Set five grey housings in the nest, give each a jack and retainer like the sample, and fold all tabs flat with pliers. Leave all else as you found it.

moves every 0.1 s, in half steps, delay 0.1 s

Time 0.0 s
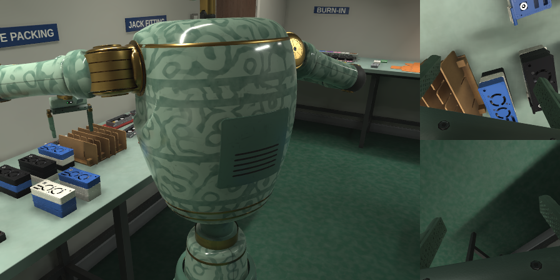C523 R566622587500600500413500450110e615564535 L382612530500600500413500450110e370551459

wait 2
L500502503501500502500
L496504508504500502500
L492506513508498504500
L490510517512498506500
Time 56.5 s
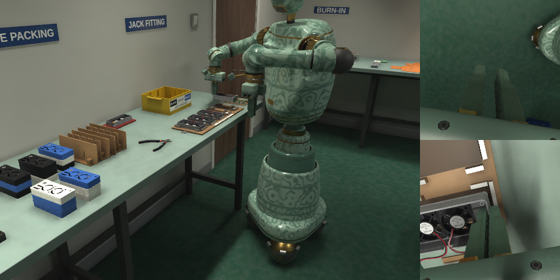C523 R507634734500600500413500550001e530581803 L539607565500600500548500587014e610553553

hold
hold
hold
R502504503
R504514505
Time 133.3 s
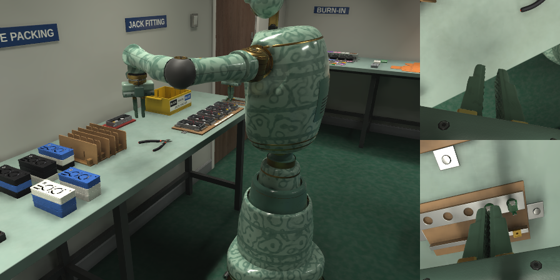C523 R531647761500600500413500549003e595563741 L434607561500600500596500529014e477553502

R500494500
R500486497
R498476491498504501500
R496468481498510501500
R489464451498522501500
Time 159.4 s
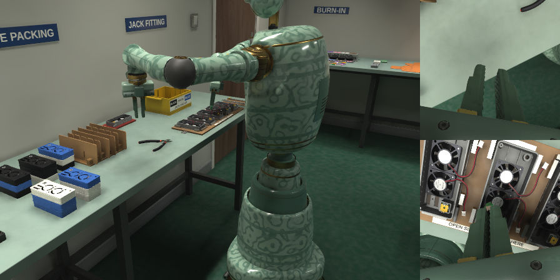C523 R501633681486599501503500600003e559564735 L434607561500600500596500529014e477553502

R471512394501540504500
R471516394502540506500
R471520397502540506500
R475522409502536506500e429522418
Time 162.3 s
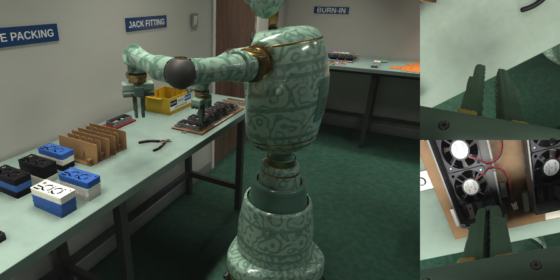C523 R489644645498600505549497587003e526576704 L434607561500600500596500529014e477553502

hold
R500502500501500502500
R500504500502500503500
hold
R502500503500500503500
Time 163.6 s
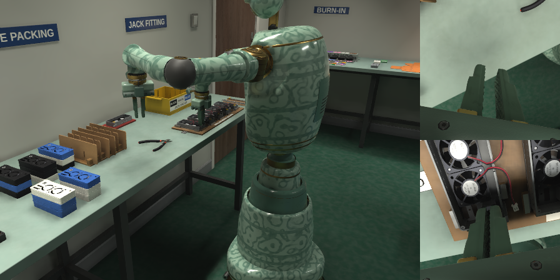C523 R489645645499600504549497587003e526576704 L434607561500600500596500529014e477553502

hold
hold
hold
hold
R500498500502500499510
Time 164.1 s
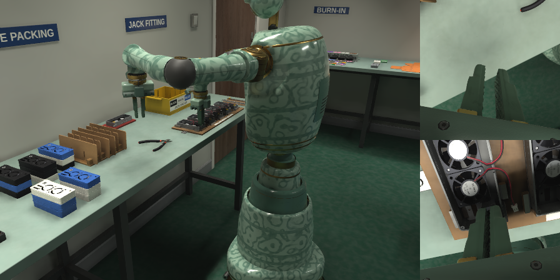C523 R489645645502600502549497587003e527577705 L434607561500600500596500529014e477553502

hold
hold
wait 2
R502496499
R502492499
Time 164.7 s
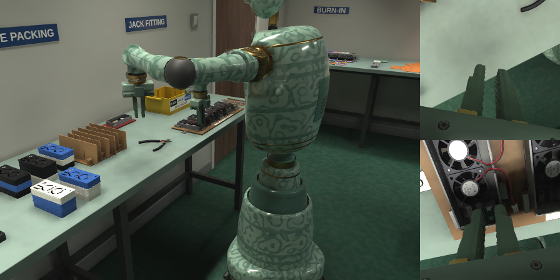C523 R489645645503600503549496587013e526576704 L434607561500600500596500529014e477553502

hold
hold
hold
R500496500
R501492502
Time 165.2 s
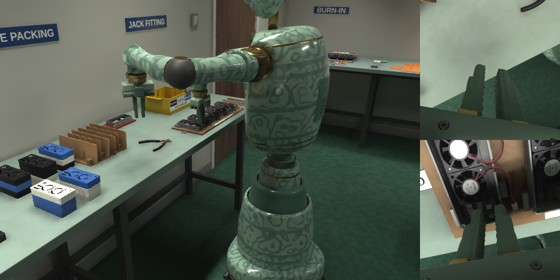C523 R489644645503600503549496587013e526576704 L434607561500600500596500529014e477553502

R504488509
R509484526500500503500
R518478554501500504500
R528474581502500503500
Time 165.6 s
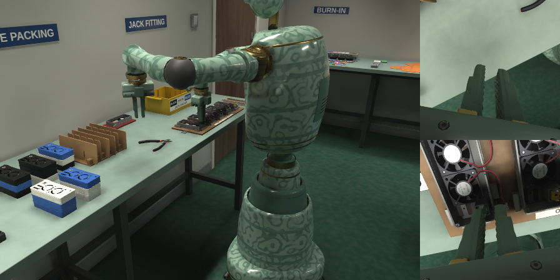C523 R490641649501600503549497587013e528574707 L434607561500600500596500529014e477553502

R533474602504500505500
R537476610502500506500
R537482614502500506500
R537488614504500505503
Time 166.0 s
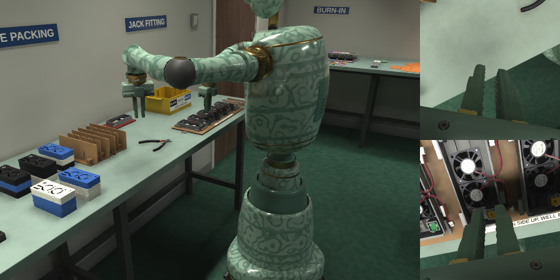C523 R497636671497600504549498587013e541569723 L434607561500600500596500529014e477553502

R536492613504500505500
R537496614504500505500
R537500614504500505500
R536500613503500508500
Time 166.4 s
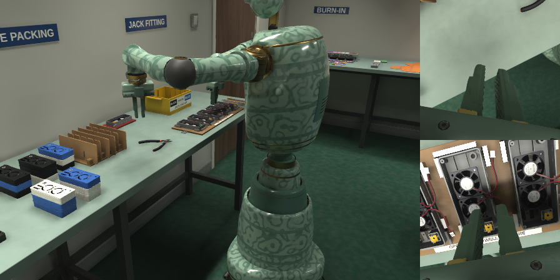C523 R505635696493600506549498587016e563565736 L434607561500600500596500529014e477553502

R537498614503500508500
R539498616505500506500
R535498614504500505500
R535500614504500505503
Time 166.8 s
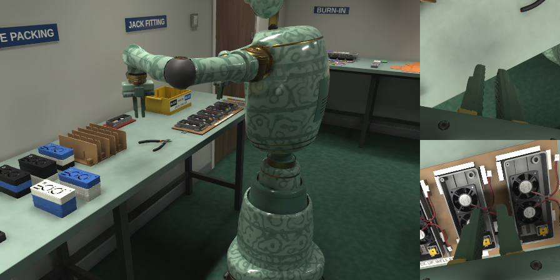C523 R514635722488599509549499587016e585563741 L434607561500600500596500529014e477553502

R536502613505500506500
R537506614503500508500
R537512614503500508500
R536516615505500506500
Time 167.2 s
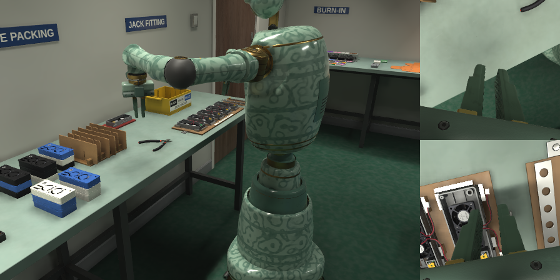C523 R522636746483598510548499588019e600562741 L434607561500600500596500529014e477553502

R535520611505502506500
R533522605503502508500
R526520583e500498500
R517512552502500503500
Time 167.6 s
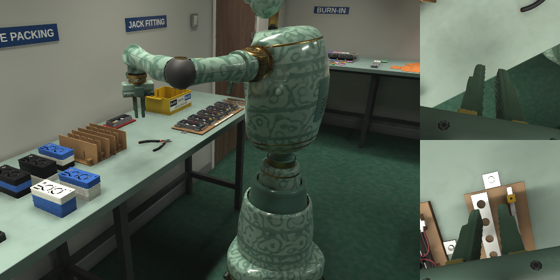C523 R529641769479597512549500587019e606563740 L434607561500600500596500529014e477553502

R506504525
hold
hold
hold
hold
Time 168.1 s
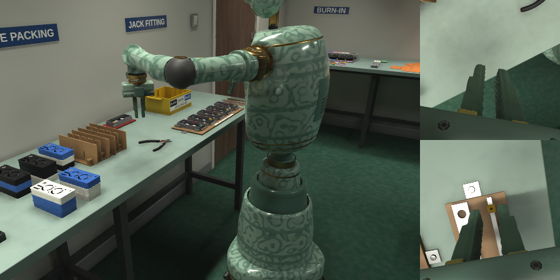C523 R531642774478597513549500587019e605562740 L434607561500600500596500529014e477553502

R500508500
R500518500503500500500
R500528500
R500534500
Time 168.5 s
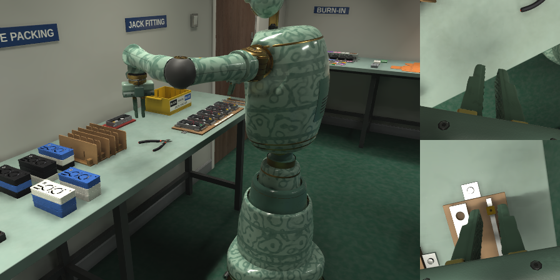C523 R531645774478596514549499587019e605563740 L434607561500600500596500529014e477553502

R502528499
R502516499
hold
hold
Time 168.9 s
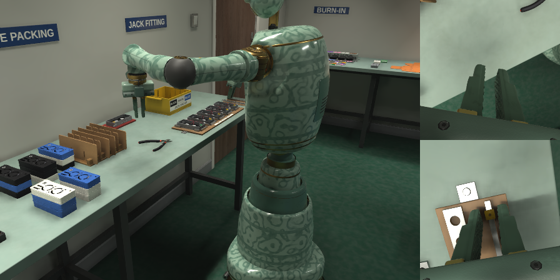C523 R531650774478596514549499587019e603565740 L434607561500600500596500529014e477553502

R500500500500500500481
hold
hold
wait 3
R502494499
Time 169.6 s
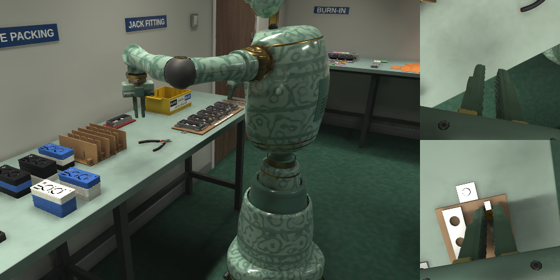C523 R531650774478596514549498587010e603565740 L434607561500600500596500529014e477553502

R500488497
R497480490
R492474476
R483468443498500497500
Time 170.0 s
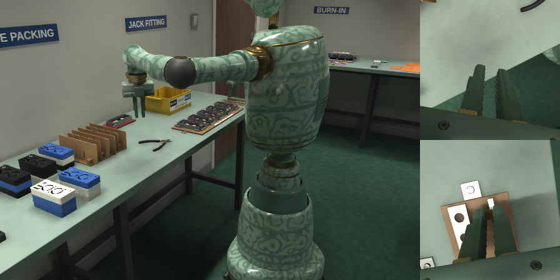C523 R530647773478596514549498587010e604564740 L434607561500600500596500529014e477553502

R474468415496500495500
R468470397497500492500
R467472388495500494500
R463478383495500494500
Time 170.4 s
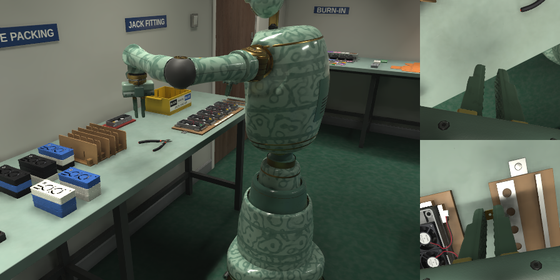C523 R524640754481597513549498587010e604563740 L434607561500600500596500529014e477553502

R463484383495500494500e448494507
R463490383495500494500e439496505
R465492382495500494500
R466496383495500494500
